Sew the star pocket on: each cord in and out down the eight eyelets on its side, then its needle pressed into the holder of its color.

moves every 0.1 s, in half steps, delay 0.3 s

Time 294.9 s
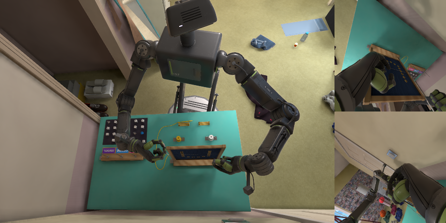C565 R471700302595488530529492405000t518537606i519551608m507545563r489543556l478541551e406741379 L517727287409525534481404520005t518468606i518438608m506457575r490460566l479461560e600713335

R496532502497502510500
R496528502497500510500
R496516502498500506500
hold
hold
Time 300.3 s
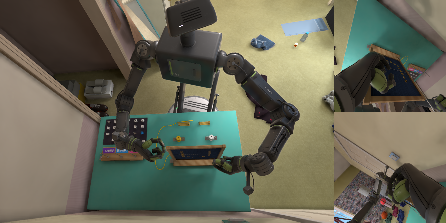C565 R471695302595486529528492404000t518537607i519551608m507545563r489543556l478541551e406739378 L517727287409525534481404520005t518468606i518438607m506457575r490460566l479461560e600713335

R496546502497500510500
R496534502497500508500
R498520503
hold
hold
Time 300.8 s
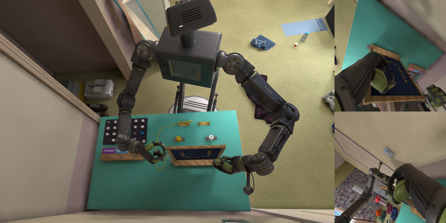C565 R470708301596494529528493404000t518537607i519551608m507545563r489543556l478541551e406742381 L517727287409525534481404520005t518468606i518438608m506457575r490460566l479461560e600713335

R499496502
hold
hold
hold
hold
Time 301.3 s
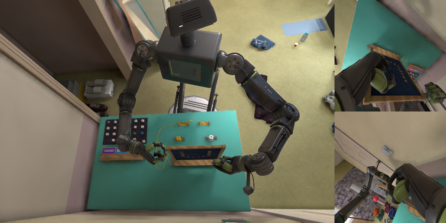C565 R470711301596496528528492404000t518537607i519551608m507545563r489543556l478541551e406743381 L517727287409525534481404520005t518468606i518438608m506457575r490460566l479461560e600713335

hold
hold
hold
hold
hold
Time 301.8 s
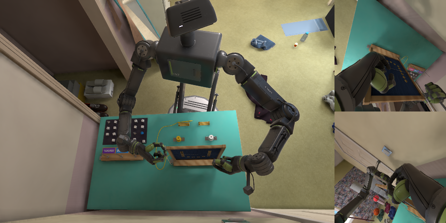C565 R470711301596496528528492404000t518537607i519551608m507545563r489543556l478541551e407743381 L517727287409525534481404520005t518468606i518438608m506457575r490460566l479461560e600713335

hold
hold
R498494503
R498480503501500498500
R499462502502500497500e490482490
R499450502502500497500
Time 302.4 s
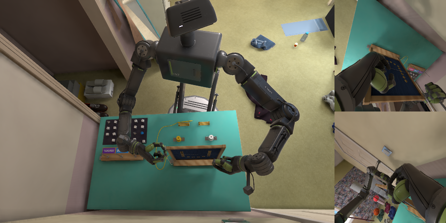C565 R470710301596496528528492404000t518537607i519551608m507545563r489543556l478541551e406743381 L517727287409525534481404520005t518468606i518438608m506457575r490460566l479461560e600713335

R499444502503500495500
R500442503502498494500
R500444503502498494500
R505456506
R510468507501500498500
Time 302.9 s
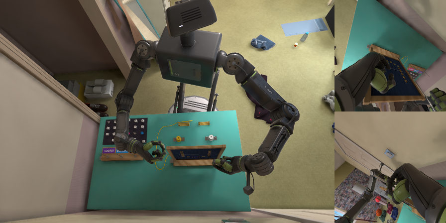C565 R470701301596493528528494404000t518537607i519551608m507545563r489543556l478541551e404739379 L517727287409525534481404520005t518468606i518438608m506457575r490460566l479461560e600713335

R507482507501500498500
hold
hold
hold
hold
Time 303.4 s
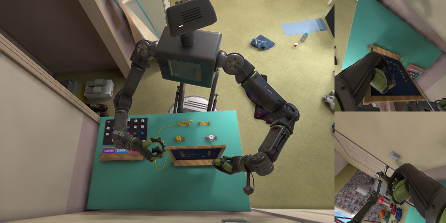C565 R472691302595490529529494404000t518537607i519551608m507545563r489543556l478541551e404736376 L517727287409525534481404520005t518468606i518438608m506457575r490460566l479461560e600713335

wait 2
R499500502
R498512503
R498526503500500497500
R498530503
R498526503500500497500
R498514503
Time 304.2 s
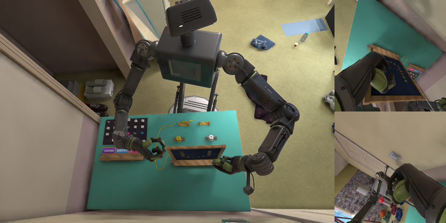C565 R472692302595489529529494404000t518537607i519551608m507545563r489543556l478541551e404736377 L517727287409525534481404520005t518468606i518438608m506457575r490460566l479461560e600713335

R498504503
hold
hold
hold
hold
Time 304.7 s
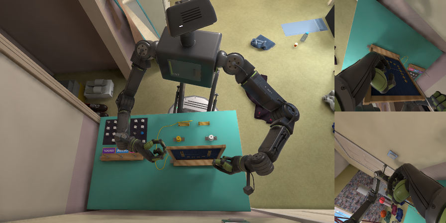C565 R471698302595488529529494404000t518537607i519551608m507545563r489543556l478541551e406740379 L517727287409525534481404520005t518468606i518438607m506457575r490460566l479461560e600713335

hold
hold
hold
hold
R498506503498500499500
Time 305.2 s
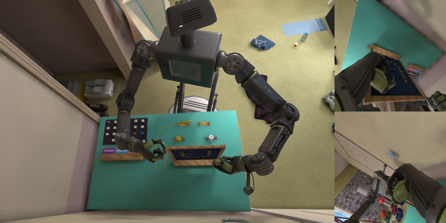C565 R471698302595488529529494404000t518537607i519551608m507545563r489543556l478541551e406740379 L517727287409525534481404520005t518468606i518438608m506457575r490460566l479461560e600713335

R495516504498500496500
R495520504
R498522503498500499500
R499530502498500506500
R497546500498500513500
R496552499498500513500
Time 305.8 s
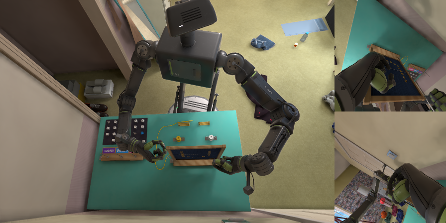C565 R470700302595486529528492404000t518537607i519551608m507545563r489543556l478541551e407742380 L517727287409525534481404520005t518468606i518438608m506457575r490460566l479461560e600713335

R494548498499502512500
R496534499t497508497i503487489
R498520503499500504500
hold
hold
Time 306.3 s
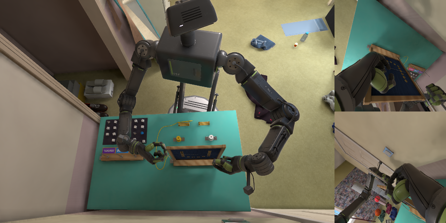C565 R470709301596495528528492404000t520537607i519551608m507545563r489543556l478541551e407743381 L517727287409525534481404520005t518468606i518438607m506457575r490460566l479461560e600713335

hold
hold
hold
hold
Rt496509496
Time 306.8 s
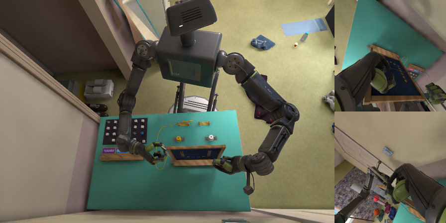C565 R470709301596496529528491404000t520537607i519551608m507545563r489543556l478541551e407743381 L517727287409525534481404520005t518468606i518438607m506457575r490460566l479461560e600713335

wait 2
R500498510
R502484518e484494508
R496472529
R492464539502504501500
R490470559505508503500
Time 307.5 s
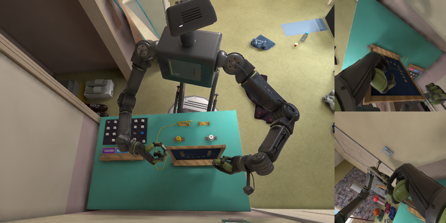C565 R470709301596496529528492404000t520537607i519551608m507545563r489543556l478541551e406743381 L517727287409525534481404520005t518468606i518438608m506457575r490460566l479461560e600713335

R493480576508512506500
R514514574516516509500 L498498503
R539550562522518511500
R556568545527516507500
R564572531528512503500
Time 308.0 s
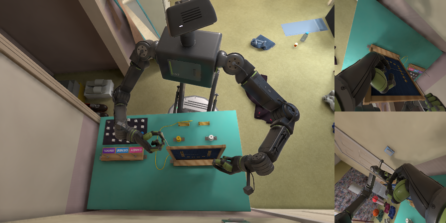C565 R469703316598499521521498402000t519537608i519551608m507545563r489543556l478541551e393741395 L517727287409525534481404520005t518468606i518438608m506457575r490460566l479461560e600713335

R570574526528508498500
R573570525530506496500
R576564525533504494500
R574556523535502493500
R570548523534502490500
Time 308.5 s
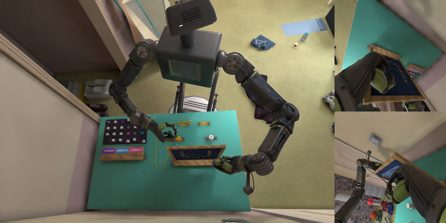C565 R484721325600499510510521403000t519537608i519551608m507545563r489543556l478541551e391743402 L517727287409525534481404520005t518468606i518438608m506457575r490460566l479461560e600713335

R563538523534502487500
R555530520534502487500
R550524516535502488500
R544518514535502488500
R538512512534500487500
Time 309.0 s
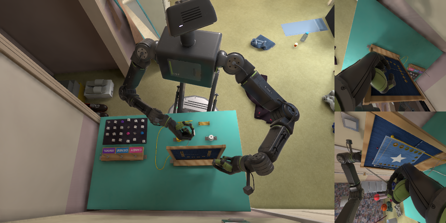C565 R505736331599486505511553416000t519537608i519551608m507545563r489543556l478541551e406756402 L517727287409525534481404520005t518468606i518438608m506457575r490460566l479461560e600713335

R532508510534500487500t497509495i503488490
R529506508533502489500
R523504506533502489500
R519500504534502487500
R516498502534502487500
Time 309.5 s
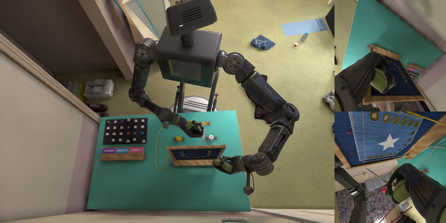C565 R515740333597475498518574435000t519537608i519551608m507545563r489543556l478541551e416761403 L517727287409525534481404520005t518468606i518438608m506457575r490460566l479461560e600713335

R512498501533502489500
R508496499533504489500
R506494499534504487500
R504492498534502487500e513502492
R502490497533502489500e511500488
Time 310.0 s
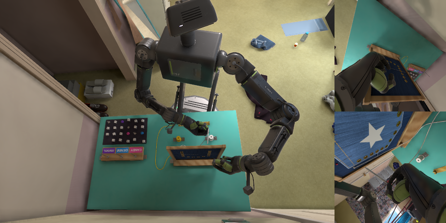C565 R521740333593467487526588460000t519537607i519551608m507545563r489543556l478541551e424764403 L517727287409525534481404520005t518468606i518438608m506457575r490460566l479461560e600713335

R500492497529502491500
R498494499522502493500
R499496502512502497500t500512493i502490493
hold
hold
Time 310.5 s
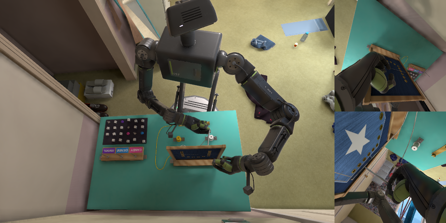C565 R522739331589464472535593490000t519537607i519551608m507545563r489543556l478541551e428765401 L517727287409525534481404520005t518468606i518438608m506457575r490460566l479461560e600713335

R499496502
hold
hold
hold
hold
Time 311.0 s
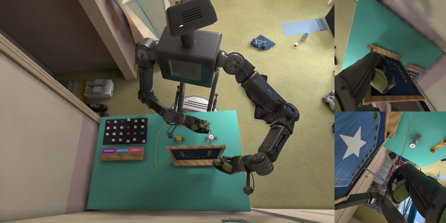C565 R522738330588464470536593493000t519537607i520551608m507545563r489543556l478541551e429765401 L517727287409525534481404520005t518468606i518438608m506457575r490460566l479461560e600713335

hold
hold
hold
hold
hold
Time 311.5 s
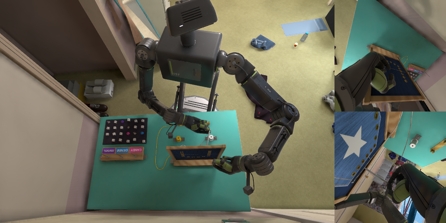C565 R522738330588464471536593492000t519537607i520551608m507545563r489543556l478541551e429765401 L517727287409525534481404520005t518468606i518438608m506457575r490460566l479461560e600713335

hold
hold
R501488496493494500500
R504478491484490501500
R505476486484490501500
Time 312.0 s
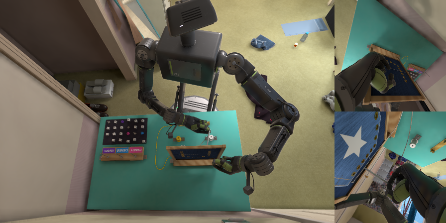C565 R522738330588464471536593492000t519537607i520551608m507545563r489543556l478541551e429765401 L517727287409525534481404520005t518468606i518438608m506457575r490460566l479461560e600713335

R503480485487492501500
R497486483
R497492483
R501498481497506500500
R507500480497514500500
